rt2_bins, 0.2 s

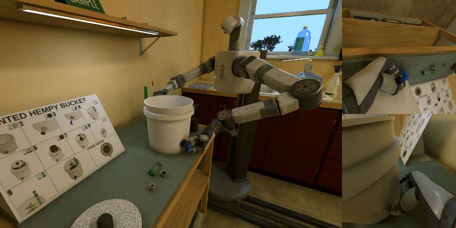R 588 238 72, -29 62 -73, 91 42 0, 55, tips 15 -1 125, 15 94 125, 6 44 74, -10 40 66, -21 39 59. L 475 435 59, 99 11 0, -1 6 100, 11, tips 16 -28 125, 15 -65 125, 7 -43 74, -10 -40 66, -22 -39 60. Base. Camera 682 1088 456, -18 -92 -34, -98 19 1

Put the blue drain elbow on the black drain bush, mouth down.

0 128 128 128 128 128 128 110 128 128 128 128 128 128 128 128 128 128 128 128 128 128 128 128 128 128 128 128 128 228 128 128 128 128 128 128 128 128 128 128 128 128 128 128 128 128 128 128
